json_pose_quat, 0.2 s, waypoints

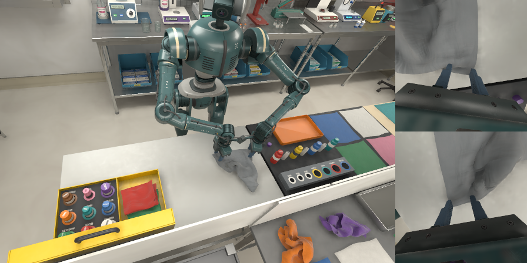R 424 -32 35, -1 0 -100, 99 11 -1, 42. L 438 155 35, -1 1 -100, -92 39 2, 42. Base. Camera 931 -417 961, -57 27 -77, 27 95 13
{"right": {"position": [0.424, -0.032, 0.035], "rotation": [0.003, -0.666, -0.746, 0.003], "gripper": 0.042}, "left": {"position": [0.438, 0.155, 0.035], "rotation": [0.003, 0.553, -0.833, -0.009], "gripper": 0.042}, "base": [0.000, 0.000, 0.000]}

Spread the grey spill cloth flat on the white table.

{"right": {"position": [0.424, -0.032, 0.022], "rotation": [0.002, -0.666, -0.746, 0.002]}, "left": {"position": [0.438, 0.155, 0.022], "rotation": [0.002, 0.554, -0.832, -0.009]}}
